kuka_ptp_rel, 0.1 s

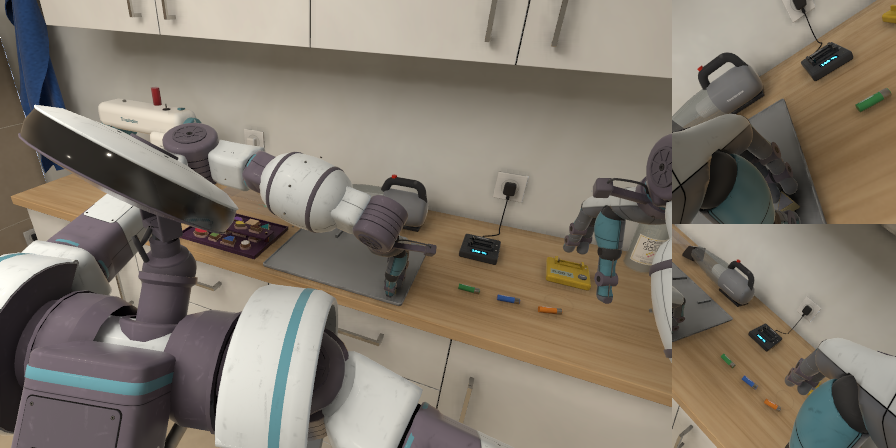R joints -29 68 113 117 99 -98 6, 383 -633 234, 0 0 -100, 100 0 0, 119, tips 21 -14 152, 30 130 154, 6 130 155. L joints 140 -4 -93 108 65 -92 105, 549 -315 27, 2 0 -100, -99 15 -2, 18, tips 22 -39 153, 34 -76 155, 9 -77 154. Torso joints 279. Base. Camera -274 -297 623, 87 13 -48, 16 -99 3

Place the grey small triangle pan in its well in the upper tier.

R: PTP_REL {A1 0.02, A2 -0.05, A3 0.00, A4 0.02, A5 0.02, A6 0.00, A7 -0.02}
L: GRIP(11.3)
L: SET_index({index_x 0.0, index_y 1.8, index_z 0.0})
L: SET_middle({middle_x 0.0, middle_y 1.4, middle_z 0.0})
